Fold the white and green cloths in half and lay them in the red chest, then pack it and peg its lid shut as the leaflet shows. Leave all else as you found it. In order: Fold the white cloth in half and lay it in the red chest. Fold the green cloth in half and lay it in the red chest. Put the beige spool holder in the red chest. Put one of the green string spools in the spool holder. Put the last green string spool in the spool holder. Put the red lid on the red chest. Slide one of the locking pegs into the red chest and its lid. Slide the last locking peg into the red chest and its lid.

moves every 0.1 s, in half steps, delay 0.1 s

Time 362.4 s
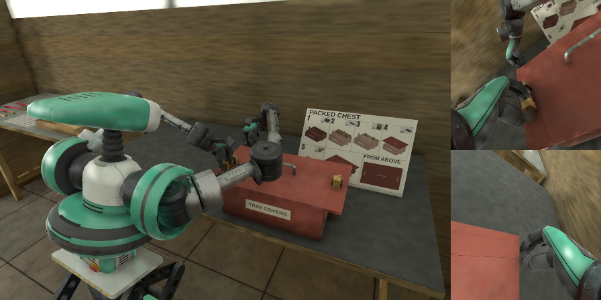C528 R519640520500600500440500580004t515538624i524556625m506556625r490540566l479539560e521602422 L489630469511599512457515411029t515476625i524432626m507432625r490459560l478460554e406577494

R498500497 L500498500506500498500t500504500i499496500m500495500r500500502l500500502
R497500492 L500496500515500494500t500510500i500490500m500490500r500500502l500500502
R494498489 L500494497523502491500t500514500i500486500m500486500r500500502
R493498488 L500494497530502487500r500500502l500500502e513494483
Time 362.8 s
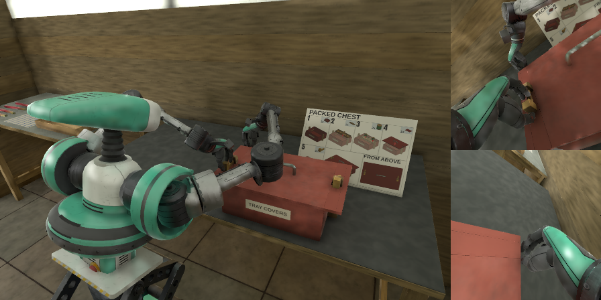C528 R518640519500600500440500580004t515538624i524556625m506556625r490540566l479539560e521602421 L489630470514597519457523412041t515481625i524425626m507425625r490459563l478461557e407577493

R493498490 L502494499533502488500r500500502e518504484
Re502494493 L502496499532502489500
Rt504498501 L502496499527502490500r500501501l501500501e514506489
Rt505497501 L499496498521500492500r500501501e514512495
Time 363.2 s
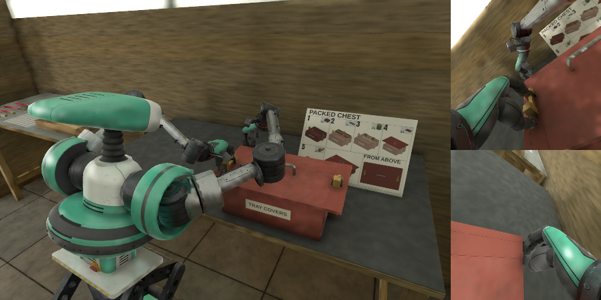C528 R518640518500600500440500580002t512539624i524556625m506556625r490540566l479539560e522602419 L490628471522589540459545421057t515489625i523417626m507417625r490459565l478461559e410576490

R498500497 L499498498512500496500
Rt506496501 L499498498506500498500
Rt507496501 L501498502e501508504
L504498509e500514510
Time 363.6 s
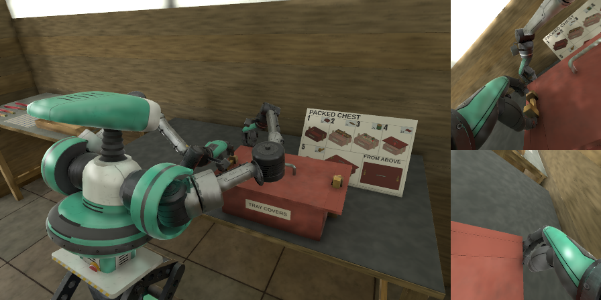C528 R518640518500600500440500580002t512539624i524556625m506556625r490540566l479539560e522601419 L491628471525585547460553425058t515490625i523417626m507417625r490460566l479461560e412577489

Rt508496501 L508500514e500518513
Rt508495502 L508498514e498514511
L507500517t500496500e495512514
Rt508495502 L510500520t500493500e497510510
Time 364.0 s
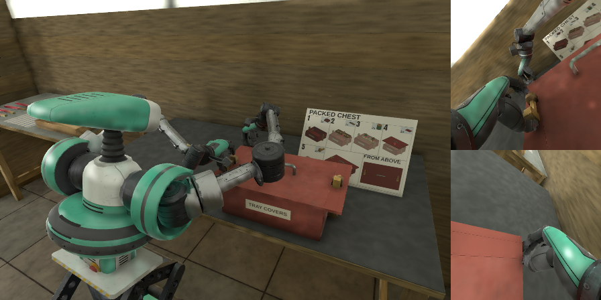C528 R518639518501600500440500580003t513539624i524556625m506556625r490540566l479539560e522601420 L492628473525585546460553425064t515496624i523417626m507417625r490460566l479461560e412580491

Rt508495501 L511502522t501490500e497510510
Rt509495501 L511502524t501486501e498516511
L509502523t501485500
Lt501483500
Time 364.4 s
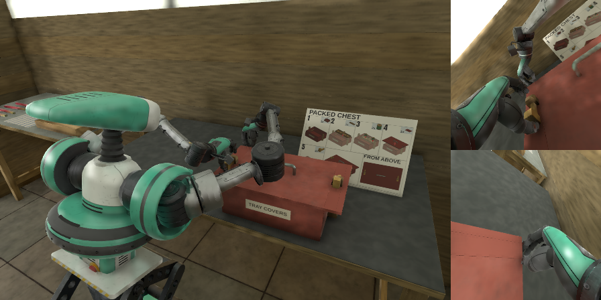C528 R518639518501600500440500580003t514538624i524556625m506556625r490540566l479539560e522601420 L493627476525585546460552425067t515499624i523417626m507417625r490460566l479461560e411583493

Lt501481500
Rt509494502 Lt501480500
Lt501479500
Rt509494502 Lt501479499
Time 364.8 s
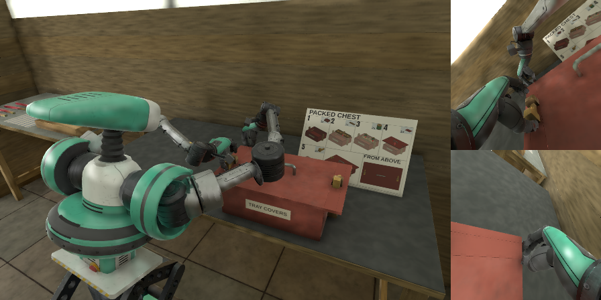C528 R518639518501600500440500580004t514538624i524556625m506556625r490540566l479539560e522601420 L494628476525585546460552425063t515495624i523417626m507417625r490460566l479461560e411583493

L505500514t501480499e499508506
Rt510495501 L511500524e498520514
L515500534t501482499e495524516
L517500537
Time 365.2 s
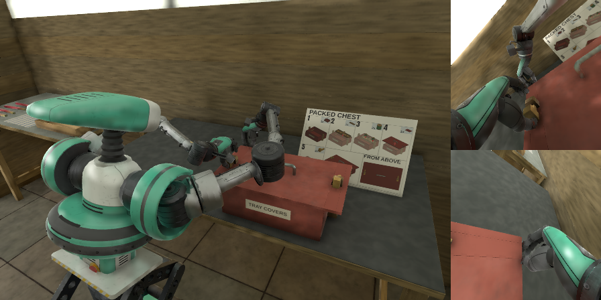C528 R518639518501600501440500580004t514538625i524556625m506556625r490540566l479539560e522601420 L495628478525585546460552425059t515491624i523417626m507417625r490460566l479461560e411585494

L518498534
L516500535t502482498
L517498537e493520515
L517498540t503480498e493522515
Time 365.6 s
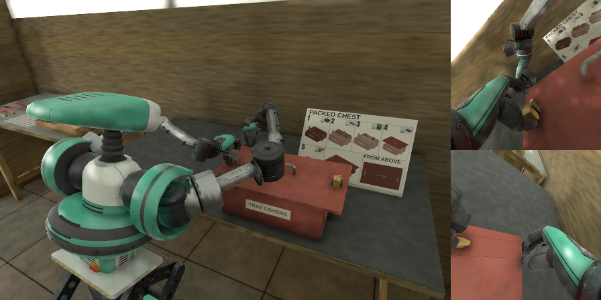C528 R518639518501600501440500580004t515538624i524556625m506556625r490540566l479539560e522601420 L498628483524586546459552425063t514495624i523417626m507417625r490460566l479461560e410588496

L515502537t503474499e496518511
L512504533t504471498e498512507
Rt512493501 L510506527t504467498e498506504
Lt505464497
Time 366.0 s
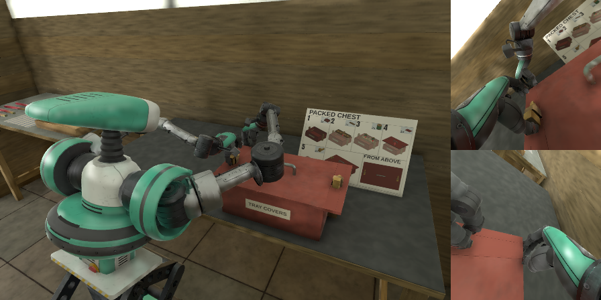C528 R518639518501600501440500580003t512539624i524556625m506556625r490540566l479539560e522601420 L499627485524586544459551424069t513501624i523417626m507417625r490460566l479461560e410591498

R494506495498500501500t514493502 Lt505463496
Rt515493502i500500501 Lt506461496
L508504524t506460495
R492506493t517493502 L510502530t506459495
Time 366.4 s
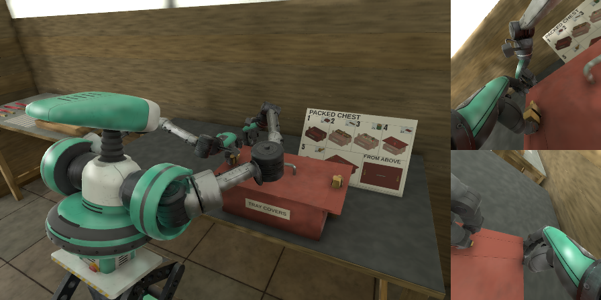C528 R518639519501600501440500580003t511538624i524556626m506556625r490540566l479539560e522601420 L499627486524586544458550424067t513499624i523417626m507417625r490460566l479461560e410591498

Rt518493502 L512502533t506459494
Rt519492502
Rt520492501 Lt507458494
Rt521492501i500499499
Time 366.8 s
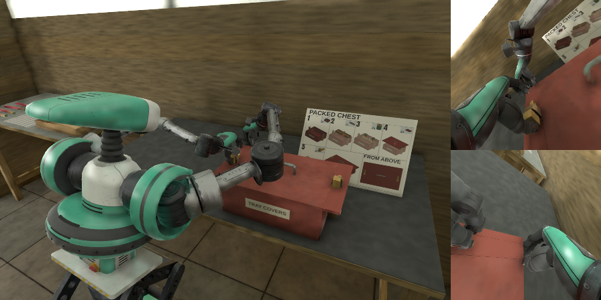C528 R519639519501600501440500580003t511538624i523557626m506556625r490540566l479539560e522601420 L500627486524587544458550424068t513500624i523417626m507417625r490460566l479461560e410591498

Rt522492501
hold
Rt522490502
R491508494t523489502 L503502518
R494508502t524489502 L497502502
R498506507t524489502i501499500 L490500487
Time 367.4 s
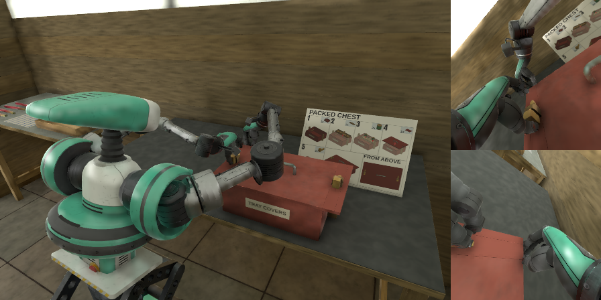C528 R519639519501600501440500580002t512539623i523556625m506556625r490540566l479539560e521601421 L499627486524587544458550424066t514498624i523417626m507417625r490460566l479461560e410591498

R500502507i501500500 L484496475
R499484506 L483486470t506470494
R497454500 L483474470t504479495
R496426498t510496500i499500500 L484454472t502490497e500456483
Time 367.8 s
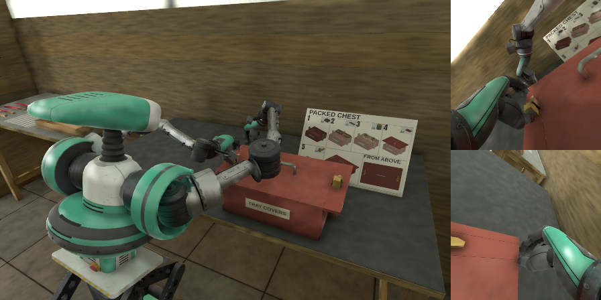C528 R520638522500600500439500580008t523533626i524556625m506556625r490540566l479539560e520601424 L496627481524585546460552425041t518472622i523417626m507417625r490460566l479461560e411591497

R495416494t506496500 L487430475t500499500e488422474
R498428497t494502500 L490426480t496520505e483418470
R500450500t487506499 L493442488t495525505e481432474
R500474503t487506499 L496468495t496522503e487458482
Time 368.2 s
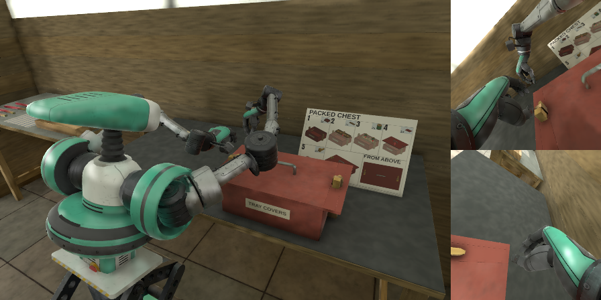C528 R519622521500600501440500580011t531530626i523556625m506556625r490540566l479539560e517595426 L493615476525585547460553425035t519467621i523417626m507417625r490460566l479461560e409579492

R501482502t489505499 L500482500
L499492498
Lt500502500
hold
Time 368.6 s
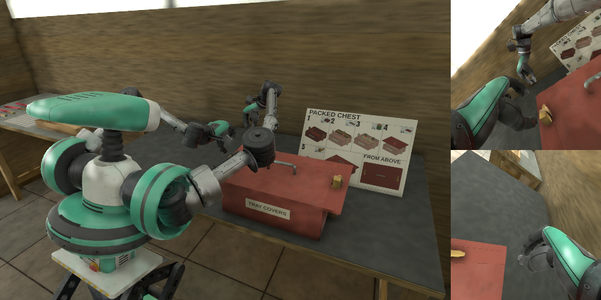C528 R519618521500600500440500580005t516537625i523556625m506556625r490540566l479539560e516593427 L493610475525585547460553425057t515489624i523417626m507417625r490460566l479461560e407573490

L500500500
hold
R500492490t500494500i500506500m500506500 L491488504t500505500i500495500m500495500e486482498
R503480470t500489500i500512500m500511500 L473470515t500506500i500494500m500494500e464464502
R505464449t500484500i500516500m500516500 L459450525e448462514
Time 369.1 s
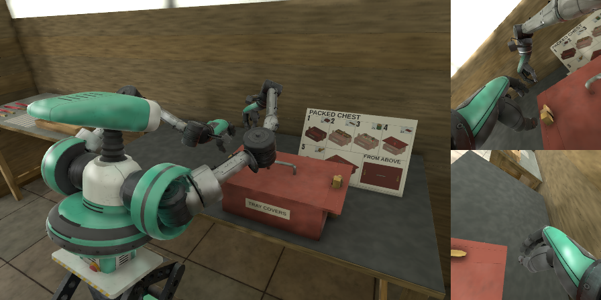C528 R520618520500600500440500580010t515535625i523559625m506559625r490540566l479539560e517593426 L492609476525585547460553425062t515492624i524414626m507414625r490460566l479461560e406572490

R505452436t500482500i500518500m500517500 L451440528e442472523
R507450432t500482500i500518500m500518500 L453444527e447480522
R506458438t500482500i500517500m500517500 L463460520e457488516
R505466449 L478474514
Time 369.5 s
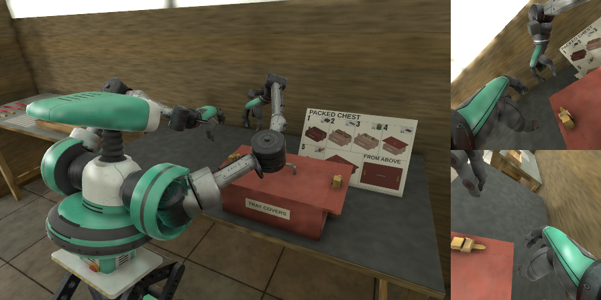C528 R521608507500600501440500580052t515514625i523581625m506581625r490540566l479539560e522590415 L482597482525585547460553425069t515495624i524411626m507411625r490460566l479461560e395565494

R505476464 L490488507
R503482478
R502490489
R501496494
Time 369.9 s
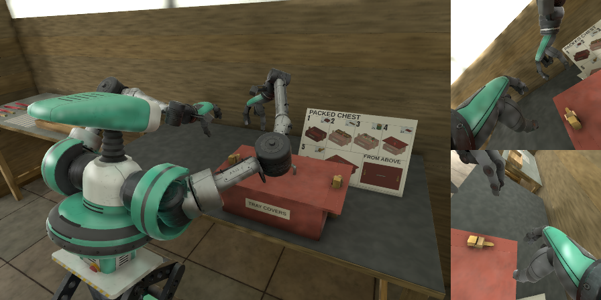C528 R522604500500600501440500580070t515504625i523589625m507589625r490540566l479539560e524589409 L480595483525585547460553425069t515495624i524411626m507411625r490460566l479461560e391564495

hold
hold
hold
hold
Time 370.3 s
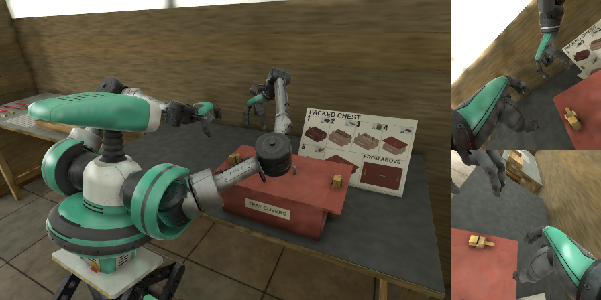C528 R522603500500600500440500580070t515504625i523589625m507589625r490540566l479539560e524589408 L480595483525585547460553425069t515495624i524411626m507411625r490460566l479461560e391564495

hold
hold
hold
hold
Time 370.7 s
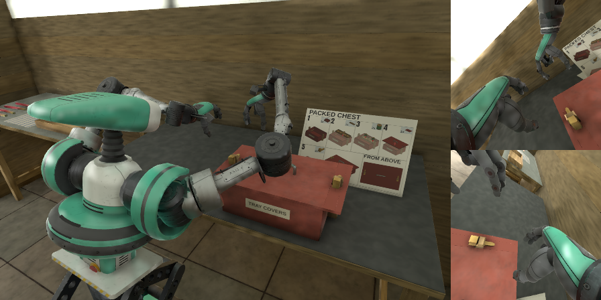C528 R522603500500600500440500580070t515504625i523589625m507589625r490540566l479539560e524589409 L480595483525585547460553425069t515495624i524411626m507411625r490460566l479461560e391564495

done
